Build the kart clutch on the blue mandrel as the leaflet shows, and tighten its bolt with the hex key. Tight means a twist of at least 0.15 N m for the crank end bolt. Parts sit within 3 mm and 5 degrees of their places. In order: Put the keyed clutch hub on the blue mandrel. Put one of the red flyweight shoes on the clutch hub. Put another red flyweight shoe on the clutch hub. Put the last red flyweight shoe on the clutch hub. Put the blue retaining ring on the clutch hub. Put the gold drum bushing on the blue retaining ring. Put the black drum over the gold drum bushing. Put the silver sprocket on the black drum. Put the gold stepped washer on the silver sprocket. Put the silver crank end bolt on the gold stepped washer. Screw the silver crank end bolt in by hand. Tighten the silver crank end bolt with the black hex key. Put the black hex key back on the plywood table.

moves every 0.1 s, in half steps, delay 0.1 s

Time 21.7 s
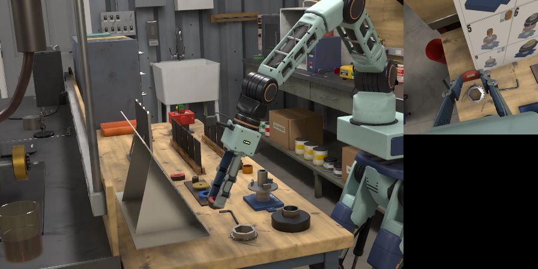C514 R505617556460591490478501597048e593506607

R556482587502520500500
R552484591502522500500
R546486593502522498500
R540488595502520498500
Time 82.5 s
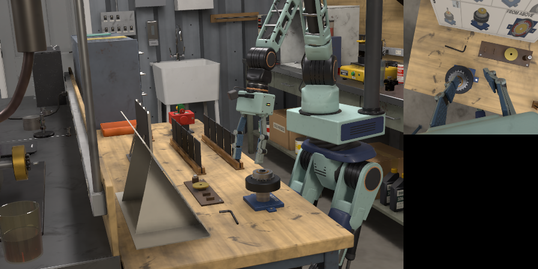C514 R525611619483597483433501574073e582482677

R412516560509524488500
R412518560509524488500
R412522560509524488500
R415526559509524488500
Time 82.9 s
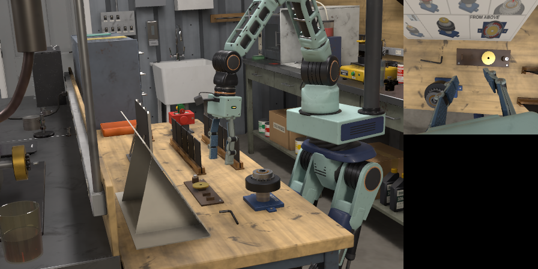C514 R506615632491599493447501585072e570487673

R422532554509522488500e437546478
R449548536506518491500e446546475
R476562517503512495500e458540476
R493552505500506498500
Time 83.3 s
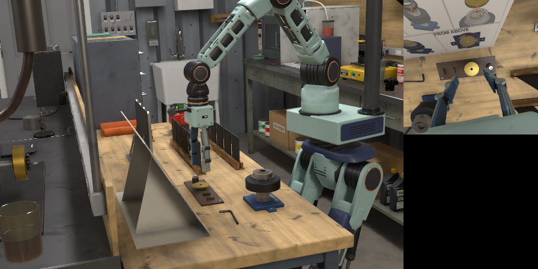C514 R492624642499600499461500592072e556497668

R498532502500504500500
R502514500
hold
hold
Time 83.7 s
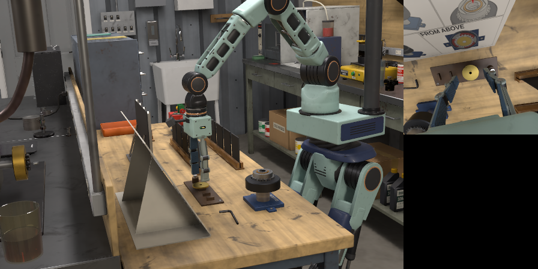C514 R491631642500600500463500593073e552501666

hold
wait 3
R498516500
R498532498
R500534498
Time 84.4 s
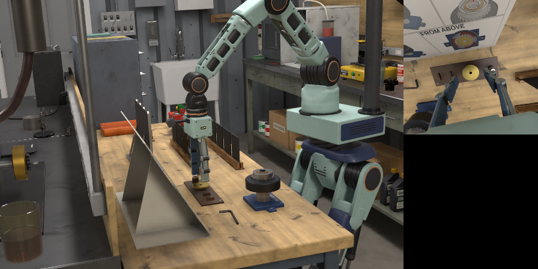C514 R491631642500600500463500593072e551502665

R500524500
R502512502
R500504500
hold
